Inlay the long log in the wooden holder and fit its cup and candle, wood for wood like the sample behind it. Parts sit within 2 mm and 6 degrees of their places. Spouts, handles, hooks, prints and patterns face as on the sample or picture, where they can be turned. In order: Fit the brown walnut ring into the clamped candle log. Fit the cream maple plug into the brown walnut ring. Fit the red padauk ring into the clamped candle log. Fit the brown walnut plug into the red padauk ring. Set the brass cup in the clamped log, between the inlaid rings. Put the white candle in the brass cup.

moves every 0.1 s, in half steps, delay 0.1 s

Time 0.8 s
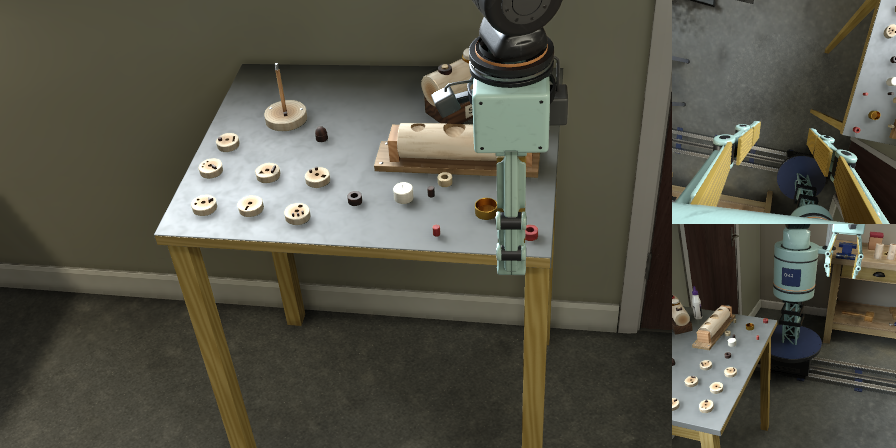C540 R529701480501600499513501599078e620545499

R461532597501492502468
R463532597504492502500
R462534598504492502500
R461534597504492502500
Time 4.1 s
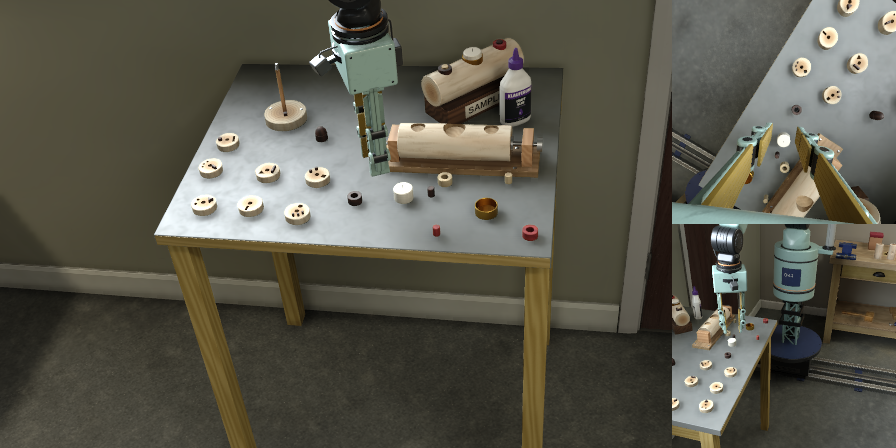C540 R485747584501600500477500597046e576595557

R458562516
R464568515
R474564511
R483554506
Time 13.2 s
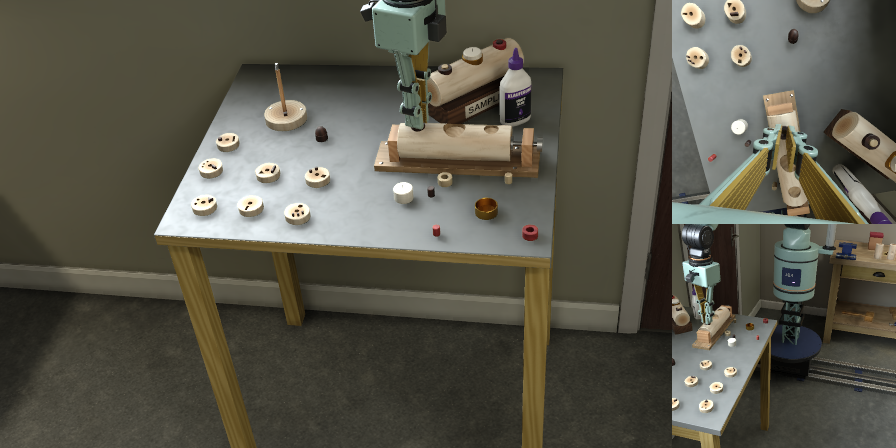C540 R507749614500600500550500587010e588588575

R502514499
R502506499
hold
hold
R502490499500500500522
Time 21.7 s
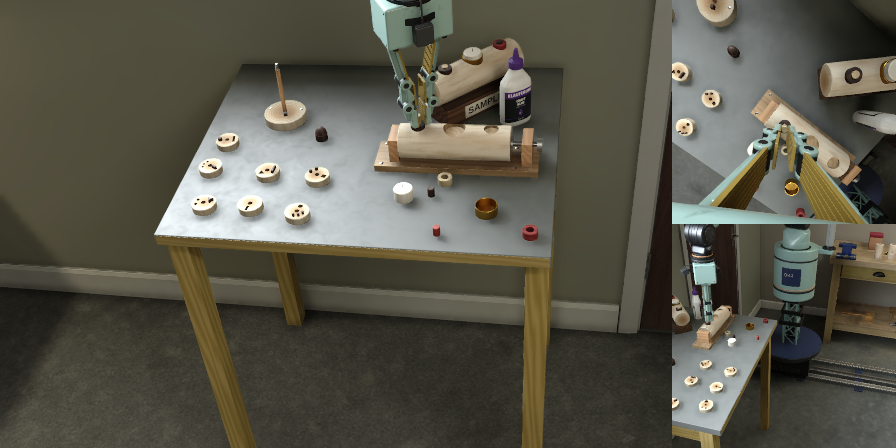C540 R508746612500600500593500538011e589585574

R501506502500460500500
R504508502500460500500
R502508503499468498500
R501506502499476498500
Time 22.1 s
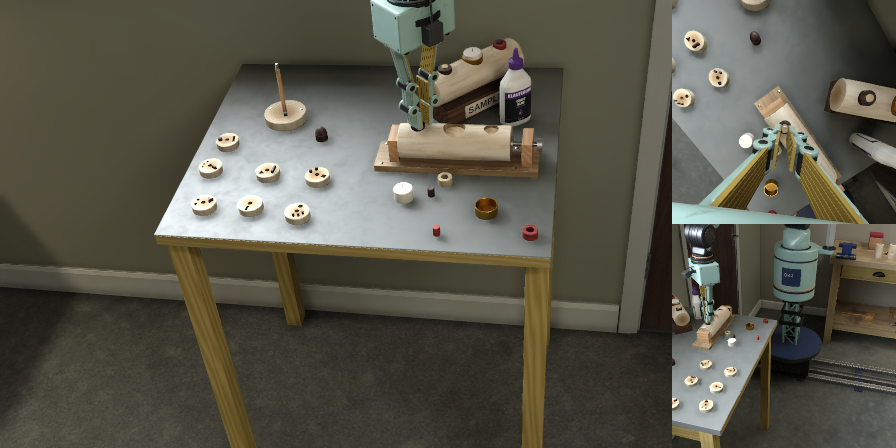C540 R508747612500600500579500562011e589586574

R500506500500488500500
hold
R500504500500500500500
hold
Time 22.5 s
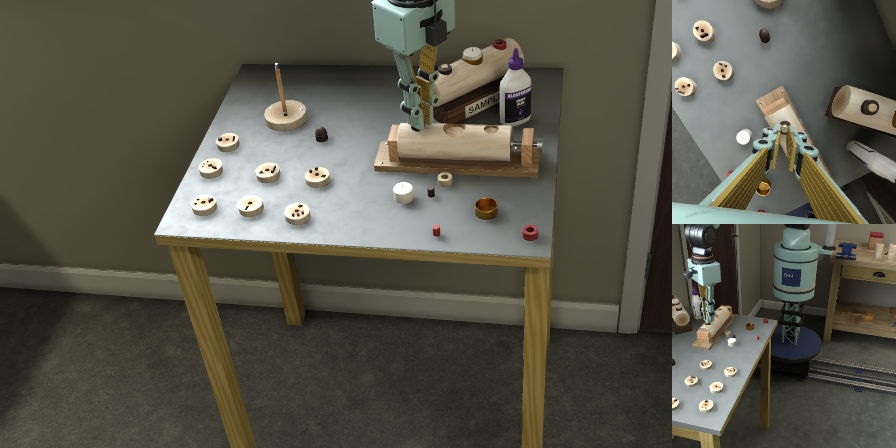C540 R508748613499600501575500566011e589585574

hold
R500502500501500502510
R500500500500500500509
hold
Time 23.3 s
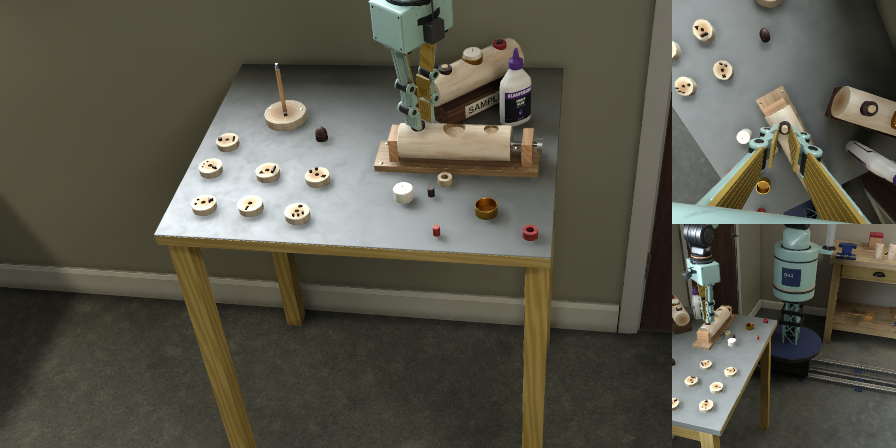C540 R508746613500600500575500566020e589585574

R494478506
R496488505
hold
hold
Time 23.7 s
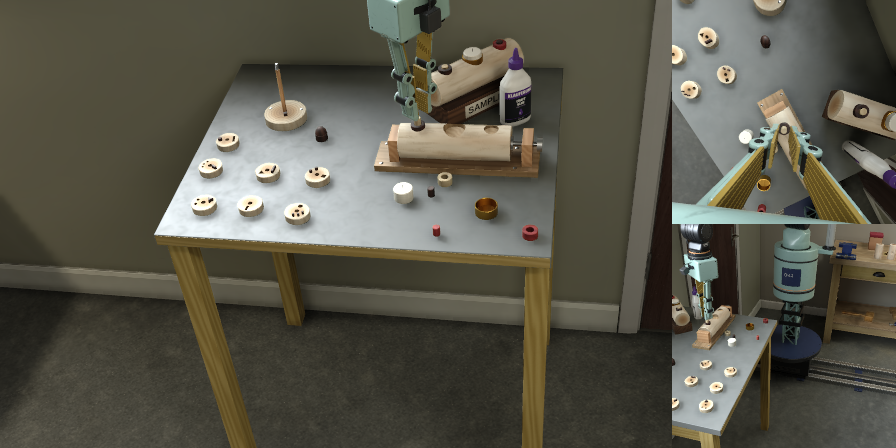C540 R507743614501600500575500566020e590585574

R500500500
R500498500501500502480
hold
hold
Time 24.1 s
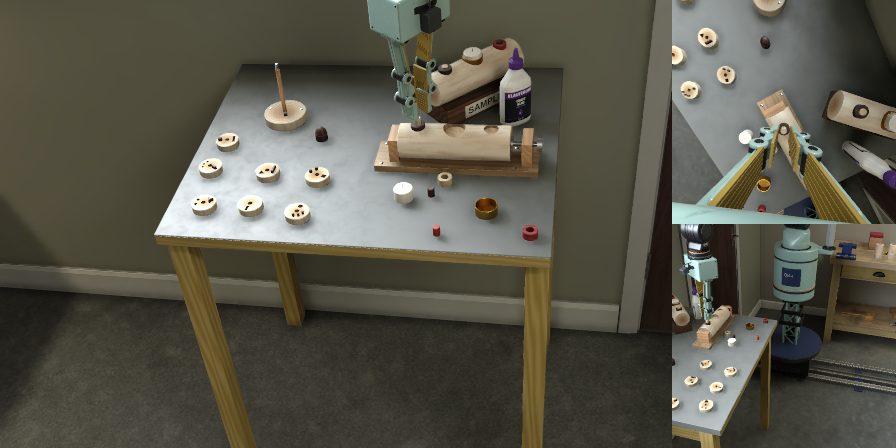C540 R507742614500600500575500566014e590584574

hold
hold
hold
R500502500
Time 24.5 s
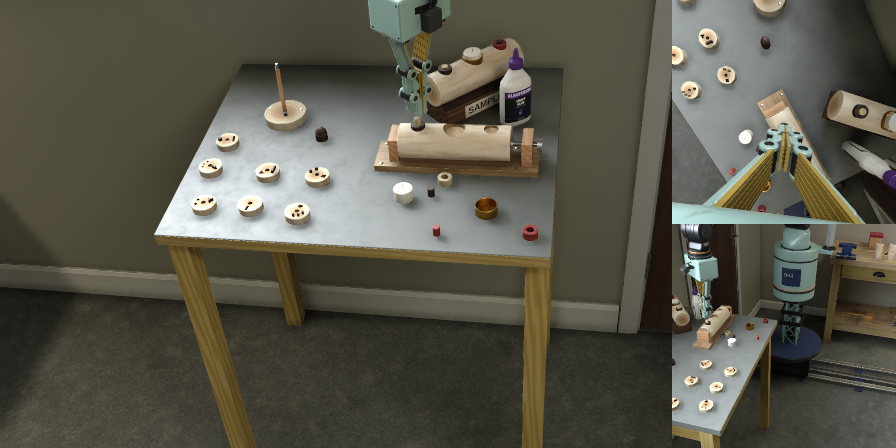C540 R507742614500600500575500566000e590584574

R500512500
R500522500
R500526500
R500520500
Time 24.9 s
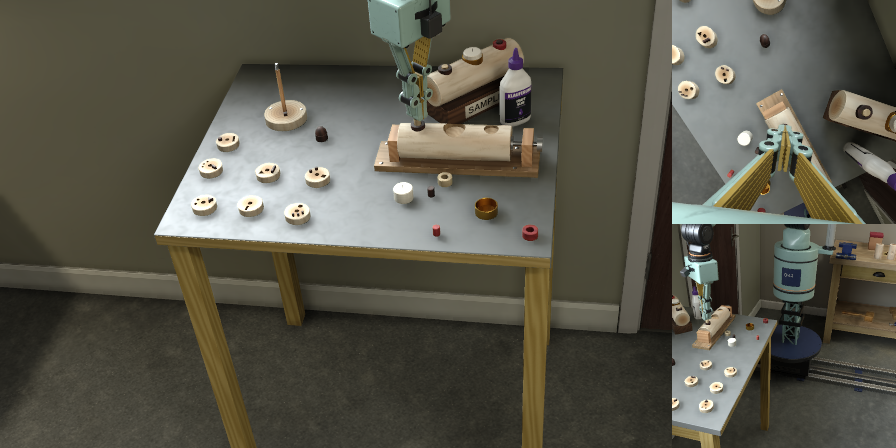C540 R507746614500600500575500566000e589586575

R500520500
R500526500
R500526500
R500524500
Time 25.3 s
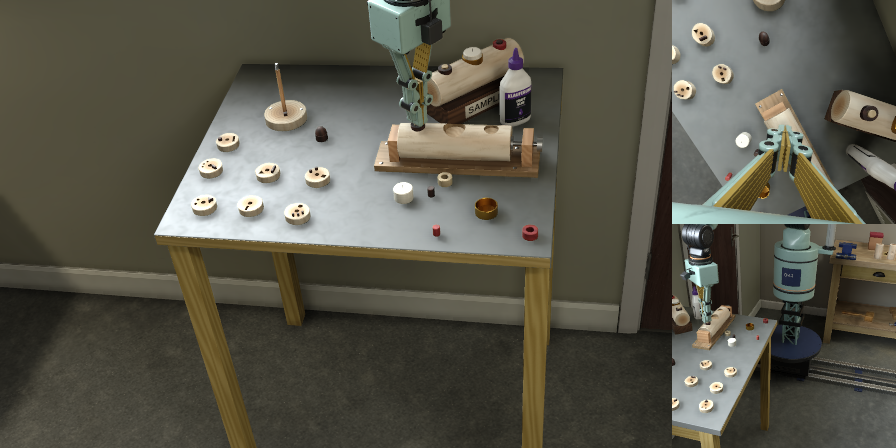C540 R507748614500600500575500566000e588587575

R500532500
R500538500
R499544498
R499548498
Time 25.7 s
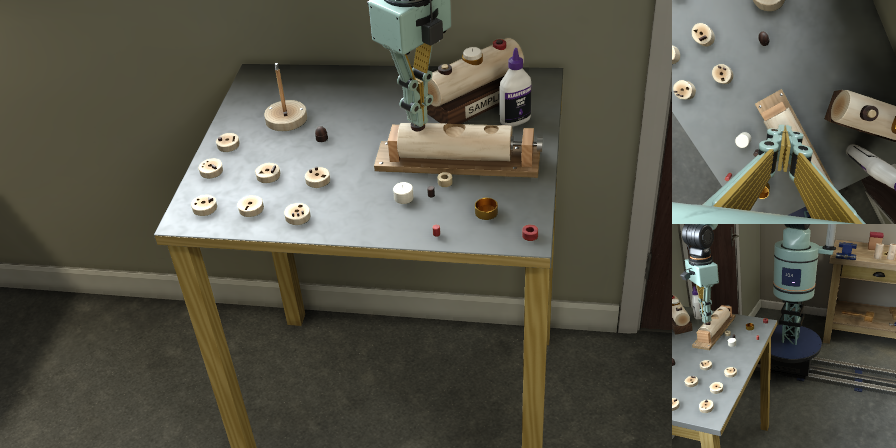C540 R507748614500600501575500566000e588588575

R499550498
hold
R500542500
R500532500
R499518498
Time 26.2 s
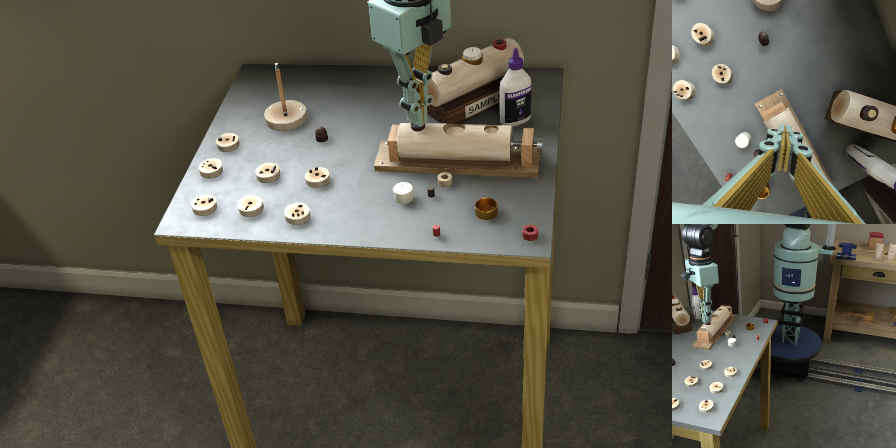C540 R507748614500600501575500566000e588587575

R499508498
R499506498
hold
hold
R505494492500500500540
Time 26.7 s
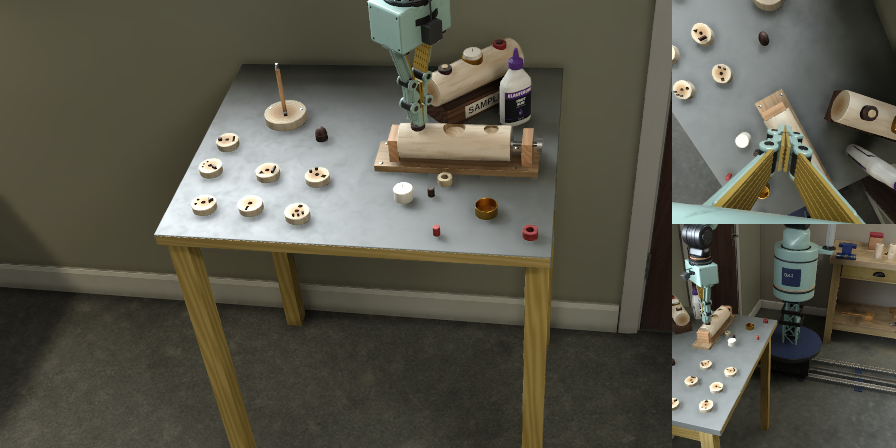C540 R507748614500600501575500566000e588587575

R512484481
R526480463
R539484445
R555490424499500498500
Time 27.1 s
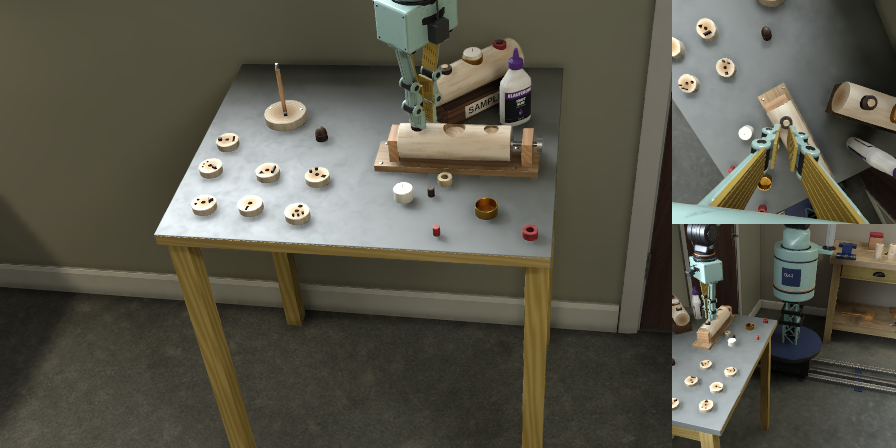C540 R512745607499600501575500566029e592581571

R563496412
R567504407
R567510407
R566516408
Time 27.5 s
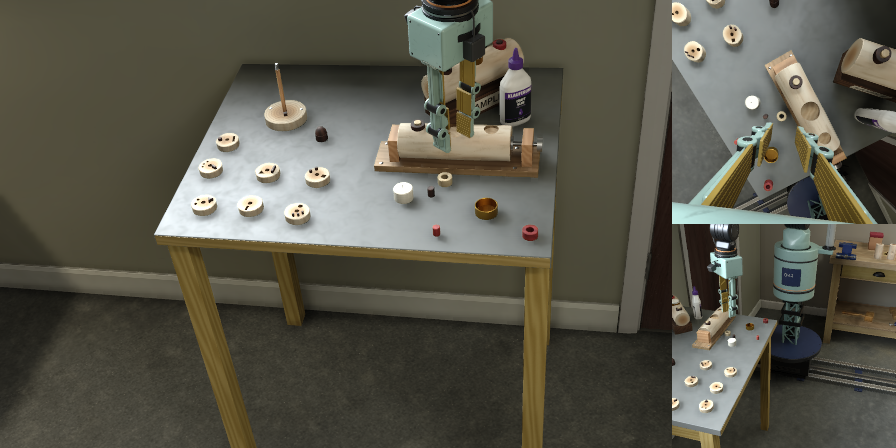C540 R525745589499600501575500566046e597570560

R566518408
R566522408
R564526409
R558528418
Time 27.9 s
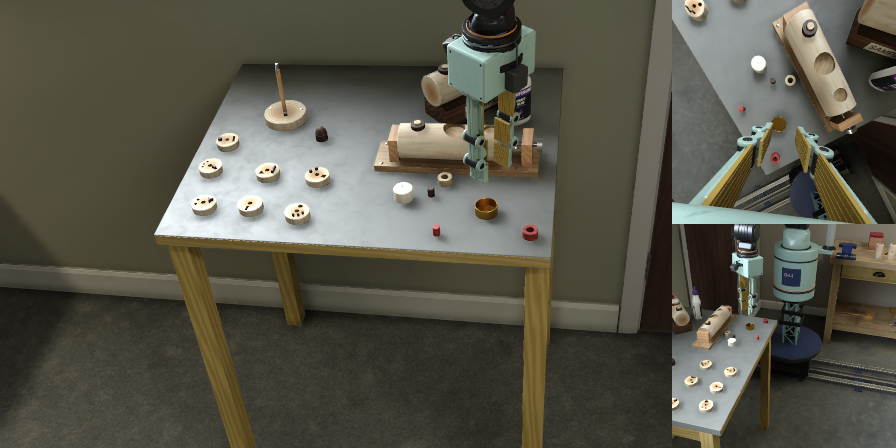C540 R539750570499600502575500566046e599565550

R552528428
R542528442496500498500
R531530458
R520526471
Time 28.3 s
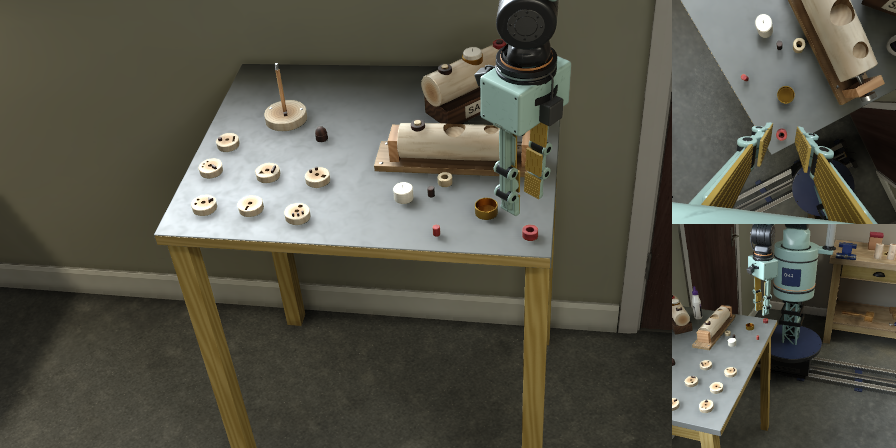C540 R548756557499600501575500566046e598564544

R513522483
R505514492
R502508499
R500504500
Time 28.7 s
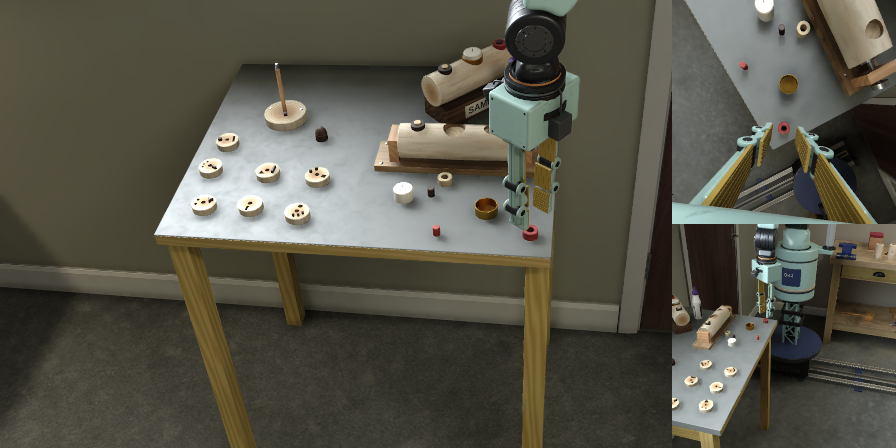C540 R550759555500600500575500566046e596566544

hold
hold
hold
R500508500
R500518500
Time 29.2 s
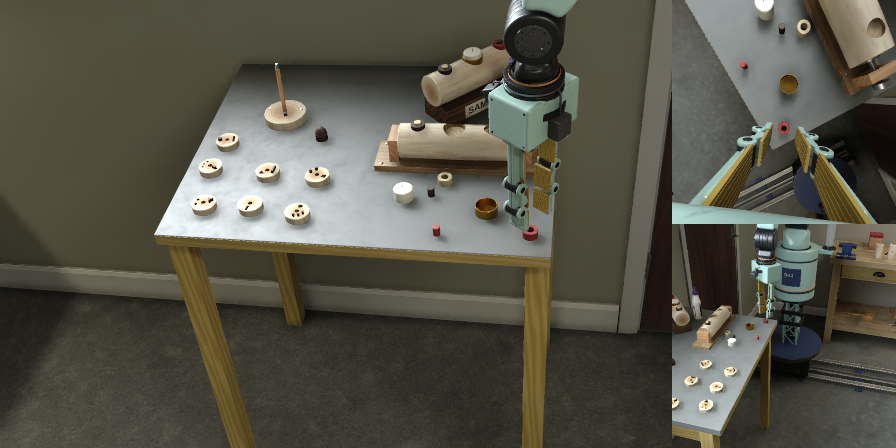C540 R550759555500600500575500566046e595567544

R498530501
R498532501
R498530501
R500522500
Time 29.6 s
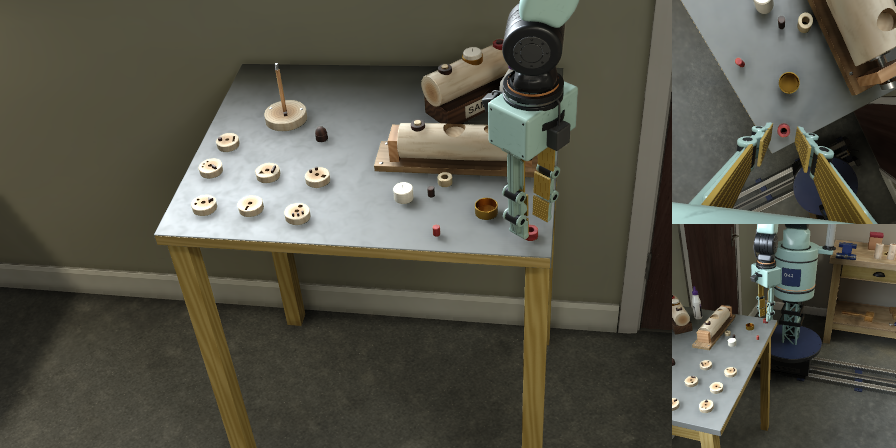C540 R549765555500600500575500566046e591571545

R502514499
R500506500
R500502500
hold
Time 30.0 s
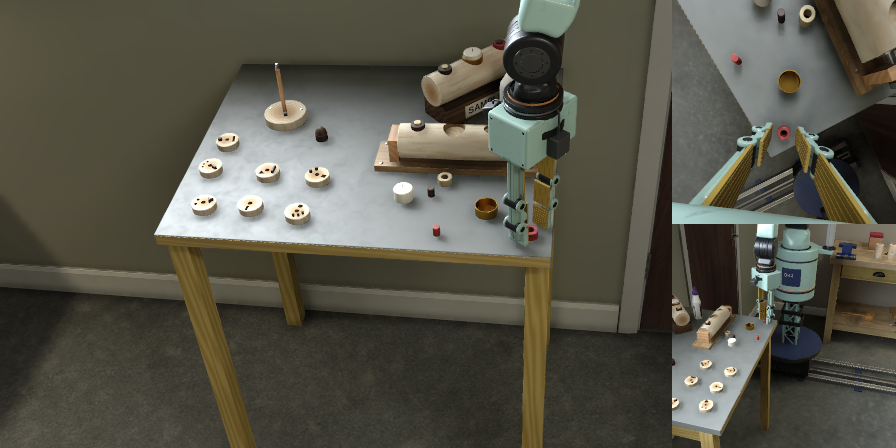C540 R550768555500600500575500566046e590573545

hold
hold
R500500500500500500460
R500500500500500500460
R500500500500500500460
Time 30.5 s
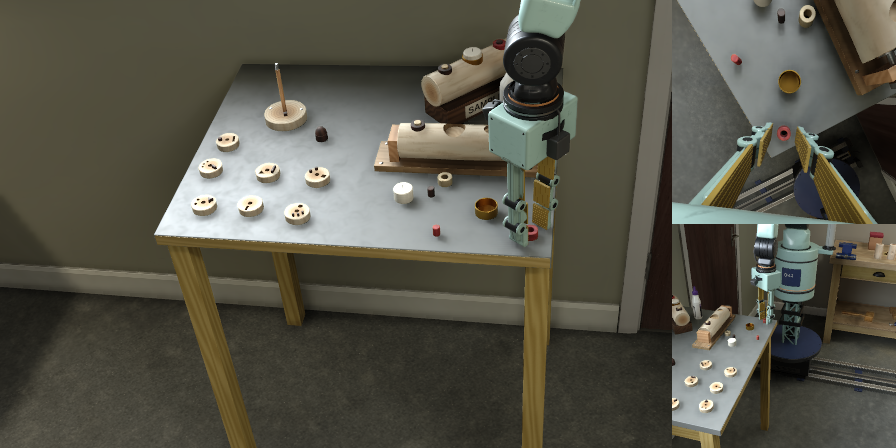C540 R550768555500600500575500566042e590573545

R500500500500500500464
hold
hold
R499492503
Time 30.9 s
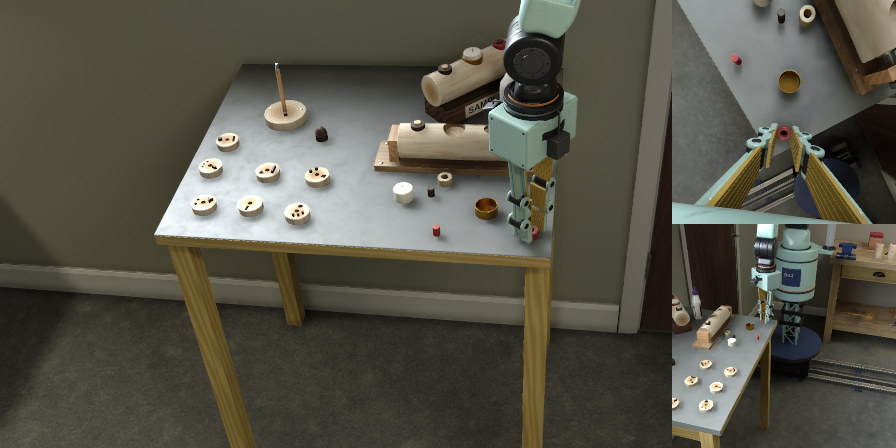C540 R550768555500600500575500566025e590573545

R497480507
R497466518
R494456536500498500500
R491450557500494500500
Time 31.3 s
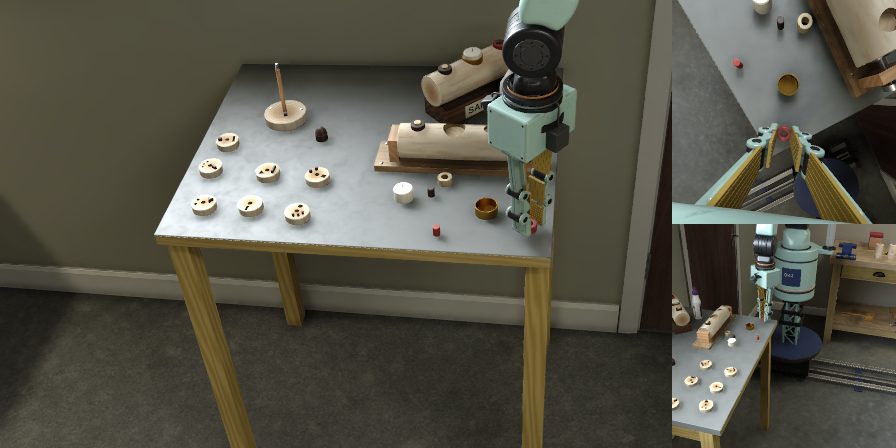C540 R549763557500600500575500566025e594569547

R486444577499492498500
R484448589499492498500
R481452596502490499500
R482460598503490501500
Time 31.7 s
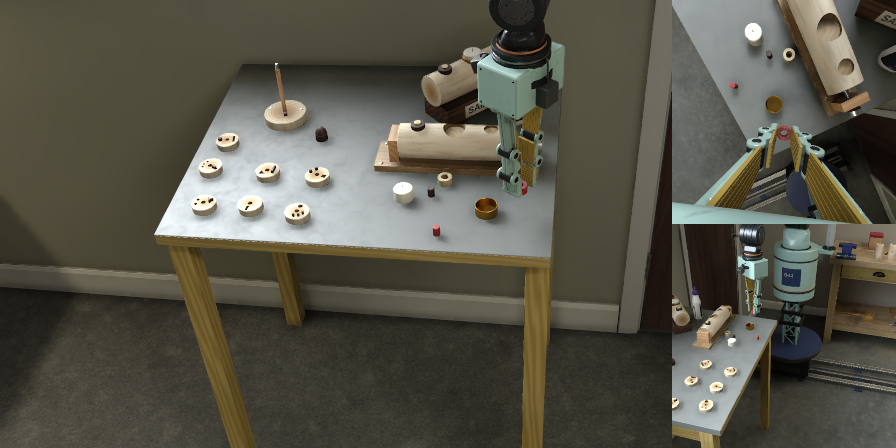C540 R546752574500600498571501570025e602564557

R481464599503492501500
R482472598503492501500
R484478589503490501500
R486490577504490500500
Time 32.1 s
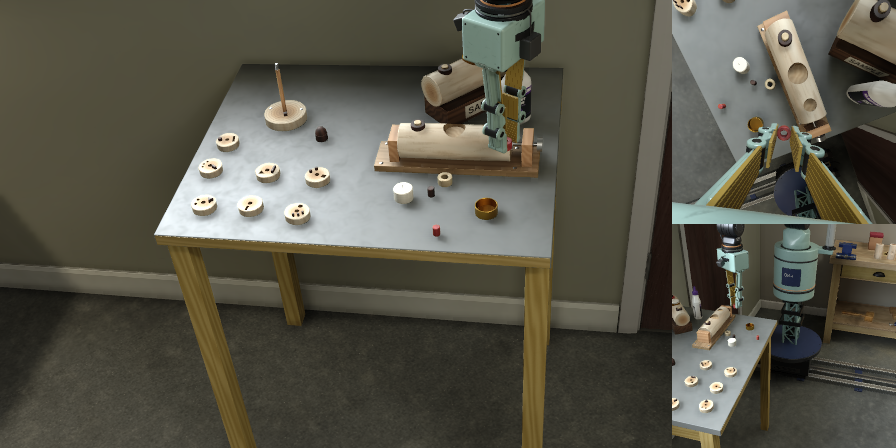C540 R542745594500600498566501575025e605565567

R488498564504492500500
R489506547503492501500
R494512529503492501500
R498514515503494501500
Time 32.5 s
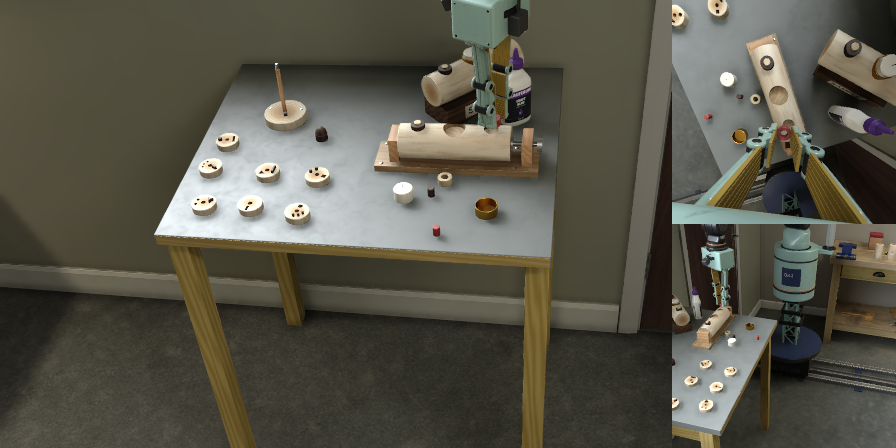C540 R540744606501600499561501579025e605568573

R499512505
hold
hold
hold
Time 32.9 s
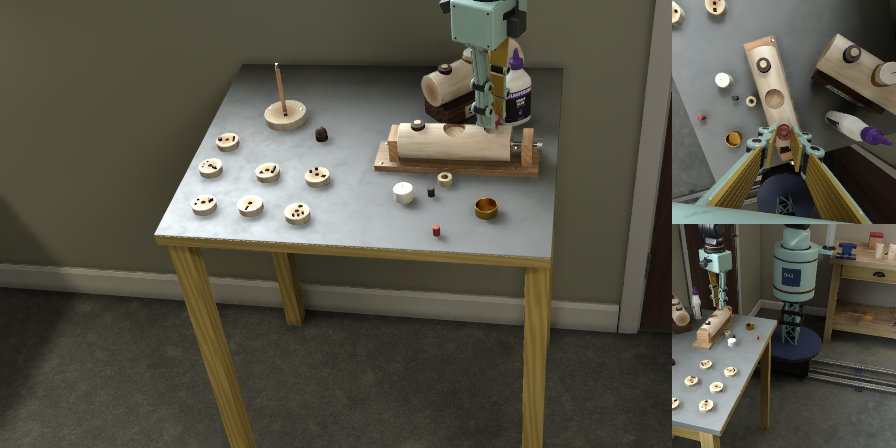C540 R540746607500600500559500580025e604569573

R500500500
hold
R500504500500496500500
R500510500500490500500
R500514500500482500500
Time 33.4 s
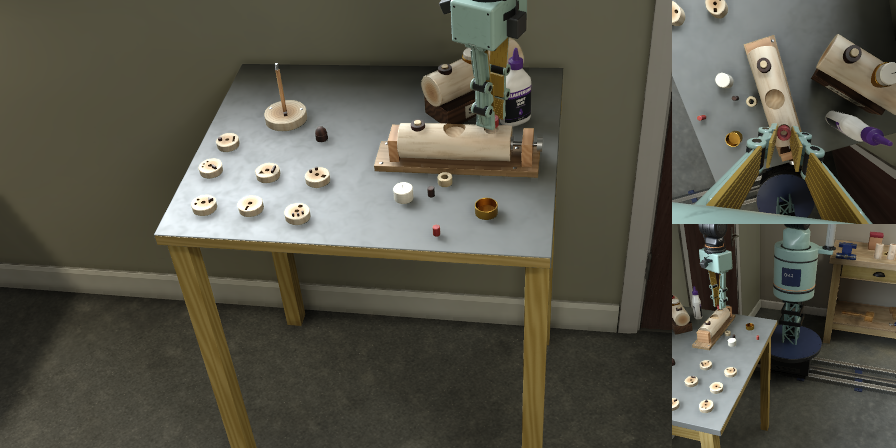C540 R540747607500600500558500582025e604569573

R500510500500470500500
R500504500500464500500
R500504500500460500500
R500504500500460500500
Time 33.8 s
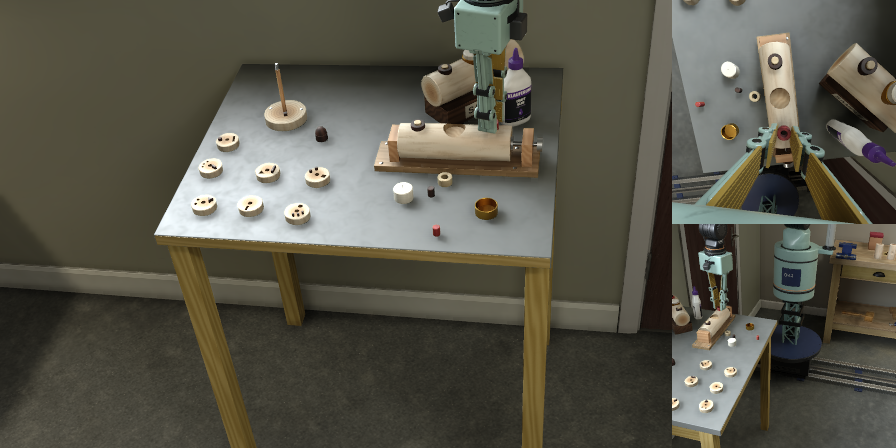C540 R540748607500600500539500592025e603570574

R498504501500460500500
R500506500500460500500
R502506499500460500500
R503508501501462502500
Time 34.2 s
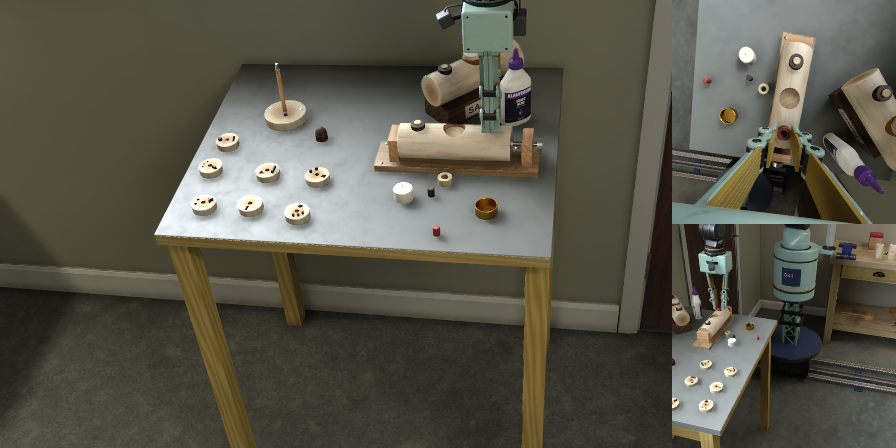C540 R540748607501600500510500599025e603570574

R502510499500470500500
R500510500499480498500
hold
R500510500
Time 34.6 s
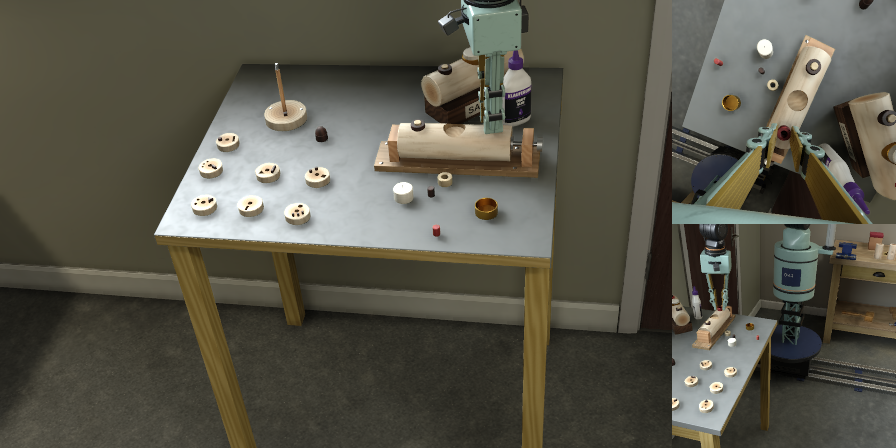C540 R540749607501600500491500600025e603570574

hold
hold
R500506500500500500510
R500502500500500500508
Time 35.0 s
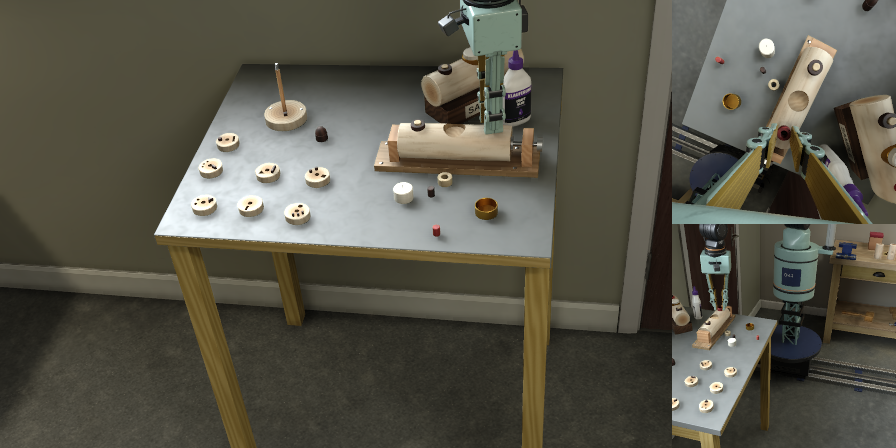C540 R540749607500600500491500600025e603570574

R500500500
hold
R500492500
R500486500
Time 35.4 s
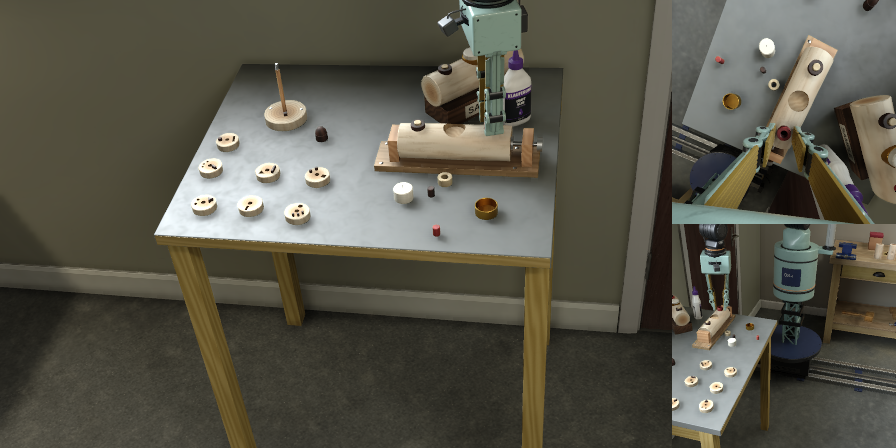C540 R540749607500600500491500600033e603570574

R500482500
R500484500
R500490500
hold
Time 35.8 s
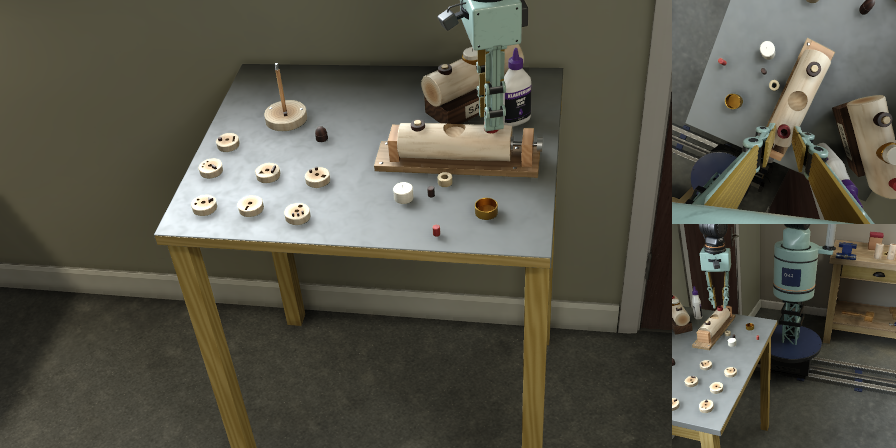C540 R540745607500600500491500600033e605568573

hold
hold
R500500500500500500477
hold
hold
